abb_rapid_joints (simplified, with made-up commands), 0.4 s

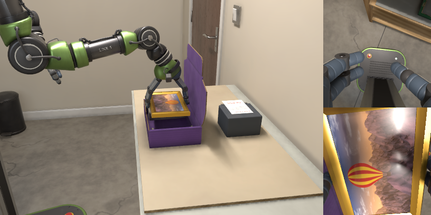R joints -1 3 94 -11 -60 -161, 550 -233 974, -1 1 -100, -96 27 1, 122, tips 0 -69 146, 12 70 147, -12 70 147. L joints -59 -44 135 7 -49 140, 209 63 1020, 32 3 -95, 2 -100 -3, 36, tips 0 27 146, 12 -26 146, -12 -26 146. Torso joints 821. Base. Camera 180 -1100 1389, 34 84 -42, 93 -38 -2
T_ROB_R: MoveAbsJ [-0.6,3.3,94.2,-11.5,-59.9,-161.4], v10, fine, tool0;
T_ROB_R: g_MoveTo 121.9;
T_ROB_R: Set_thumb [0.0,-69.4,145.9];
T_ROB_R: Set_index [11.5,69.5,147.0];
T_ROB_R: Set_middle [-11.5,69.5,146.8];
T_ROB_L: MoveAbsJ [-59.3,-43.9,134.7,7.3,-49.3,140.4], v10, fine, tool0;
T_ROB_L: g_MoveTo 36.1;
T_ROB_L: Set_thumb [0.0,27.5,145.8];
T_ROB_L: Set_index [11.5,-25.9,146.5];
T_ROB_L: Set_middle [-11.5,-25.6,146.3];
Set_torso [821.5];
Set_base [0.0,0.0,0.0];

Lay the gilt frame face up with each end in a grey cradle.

T_ROB_R: MoveAbsJ [0.4,7.3,83.0,-10.2,-56.8,-161.8], v150, fine, tool0;
T_ROB_R: g_MoveTo 106.9;
T_ROB_R: Set_thumb [0.0,-46.6,150.5];
T_ROB_R: Set_index [11.5,49.6,151.0];
T_ROB_R: Set_middle [-11.5,49.5,150.8];
T_ROB_L: MoveAbsJ [-59.4,-43.9,134.7,7.2,-49.3,140.6], v10, fine, tool0;
T_ROB_L: Set_thumb [0.0,27.6,145.7];
T_ROB_L: Set_index [11.5,-26.0,146.4];
T_ROB_L: Set_middle [-11.5,-25.7,146.2];
Set_base [-0.2,0.0,0.0];
